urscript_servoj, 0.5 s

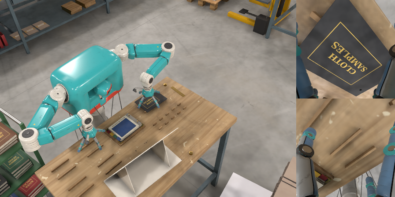R joints 68 80 -61 142 93 -86 -100, 299 -274 93, 2 0 -100, -100 4 -2, 126, tips 0 -73 123, 95 0 110, 0 72 124, -96 0 109. L joints 67 65 -71 138 -101 88 -102, 306 237 26, 0 6 -100, -99 14 1, 126, tips 0 94 108, 94 0 110, 0 -94 110, -94 0 110. Torso joints 426. Base. Camera 1271 -843 1494, -47 53 -71, 77 64 -4
servoj([1.1837, 1.4008, -1.0561, 2.4852, 1.6168, -1.5072, -1.7451]) # right
rq_move(0) # right
set_thumb([0.000, -0.073, 0.123]) # right
set_index([0.095, 0.000, 0.110]) # right
set_middle([0.000, 0.072, 0.124]) # right
set_ring([-0.096, 0.000, 0.109]) # right
servoj([1.1607, 1.1376, -1.2453, 2.4014, -1.7566, 1.5389, -1.7760]) # left
rq_move(0) # left
set_thumb([0.000, 0.094, 0.108]) # left
set_index([0.094, 0.000, 0.110]) # left
set_middle([0.000, -0.094, 0.110]) # left
set_ring([-0.094, 0.000, 0.110]) # left
set_torso([0.426])
set_base([0.000, 0.000, 0.0000])

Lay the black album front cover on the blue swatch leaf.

set_thumb([0.000, -0.072, 0.123]) # right
set_index([0.096, 0.000, 0.108]) # right
set_ring([-0.095, 0.000, 0.109]) # right
servoj([1.1439, 1.1312, -1.2570, 2.3956, -1.7842, 1.5307, -1.7784]) # left
set_index([0.094, 0.000, 0.109]) # left
set_middle([0.000, -0.094, 0.109]) # left
set_base([0.000, 0.000, -0.0004])
